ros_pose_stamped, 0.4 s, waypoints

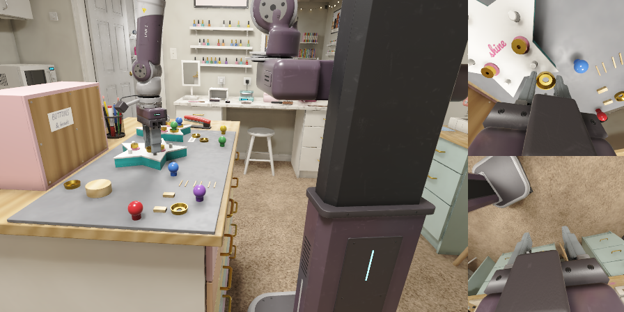R 349 -258 178, 0 0 -100, 98 -22 0, 63. L 161 517 83, 0 1 -100, -83 -55 0, 38. Base. Camera -646 351 348, 93 -10 -35, -10 -100 2
right_pose: {position: {x: 0.3488, y: -0.2577, z: 0.1779}, orientation: {x: 0.781, y: 0.624, z: -0.001, w: 0.001}}
right_gripper: {position: 0.0632}
left_pose: {position: {x: 0.1608, y: 0.5172, z: 0.0826}, orientation: {x: -0.881, y: 0.472, z: 0.004, w: 0.002}}
left_gripper: {position: 0.0377}
base: {forward: 0.0000, left: 0.0000, turn_left: 0.000}

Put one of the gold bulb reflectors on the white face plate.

right_pose: {position: {x: 0.3491, y: -0.2574, z: 0.1779}, orientation: {x: 0.781, y: 0.624, z: -0.002, w: 0.001}}
left_pose: {position: {x: 0.1953, y: 0.5199, z: 0.0838}, orientation: {x: -0.899, y: 0.437, z: -0.002, w: -0.001}}
left_gripper: {position: 0.0317}
